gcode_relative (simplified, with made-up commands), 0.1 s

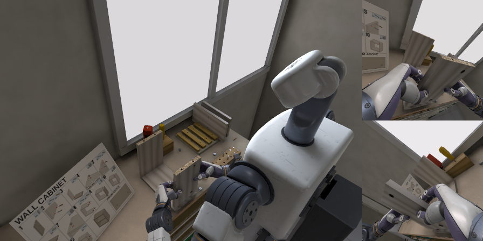R 363 18 154, 2 100 5, 100 -2 0, 11, tips 15 33 124, 23 58 125, 6 58 125, -10 43 56, -22 42 51. L 362 114 157, -1 -88 -47, -100 0 1, 11, tips 15 -33 124, 24 -59 125, 6 -59 125, -10 -43 56, -22 -42 51. Base. Camera -71 545 1031, 54 -55 -64, -69 -73 4

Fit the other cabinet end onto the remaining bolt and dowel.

T1 G91 G1 X0.0 Y0.0 Z0.0 A0.0 B0.0 C0.0 S0.0
T2 G91 G1 X0.3 Y0.6 Z-0.7 A0.0 B0.0 C0.0 S0.0
